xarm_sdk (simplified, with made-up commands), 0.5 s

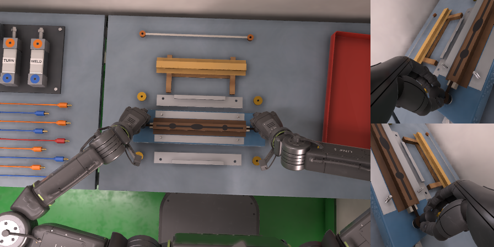R 422 -98 80, 0 0 -100, 86 50 0, 13, tips 13 25 104, 20 50 105, 6 52 105, -8 36 47, -18 35 43. L 422 245 80, 0 0 -100, -87 50 0, 13, tips 12 -26 104, 20 -52 105, 5 -52 105, -8 -36 47, -18 -35 43. Base. Camera 300 108 1240, 11 1 -99, 3 -100 0
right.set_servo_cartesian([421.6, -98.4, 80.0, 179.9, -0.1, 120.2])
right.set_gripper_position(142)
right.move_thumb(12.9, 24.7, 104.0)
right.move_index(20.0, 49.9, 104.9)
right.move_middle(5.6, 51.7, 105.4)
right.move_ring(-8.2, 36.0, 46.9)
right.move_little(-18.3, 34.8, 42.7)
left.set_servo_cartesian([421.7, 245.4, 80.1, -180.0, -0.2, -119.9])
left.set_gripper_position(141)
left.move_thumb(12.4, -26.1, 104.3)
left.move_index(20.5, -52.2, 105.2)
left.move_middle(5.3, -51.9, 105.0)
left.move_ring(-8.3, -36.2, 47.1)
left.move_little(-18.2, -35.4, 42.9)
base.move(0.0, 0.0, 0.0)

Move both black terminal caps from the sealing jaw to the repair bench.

right.set_servo_cartesian([441.2, -141.8, 71.6, 179.9, -0.1, 120.2])
right.set_gripper_position(0)
right.move_thumb(13.0, 33.6, 101.7)
right.move_index(18.8, 46.1, 103.8)
right.move_middle(4.8, 46.4, 103.2)
right.move_ring(-8.3, 36.0, 46.9)
right.move_little(-17.9, 34.3, 43.1)
left.set_servo_cartesian([441.8, 288.7, 72.2, -180.0, -0.2, -119.9])
left.set_gripper_position(0)
left.move_thumb(14.1, -35.5, 101.6)
left.move_index(19.3, -47.6, 104.0)
left.move_middle(4.4, -45.4, 102.5)
left.move_ring(-8.4, -35.7, 46.5)
left.move_little(-17.7, -35.0, 42.8)
base.move(0.0, -0.1, 0.0)
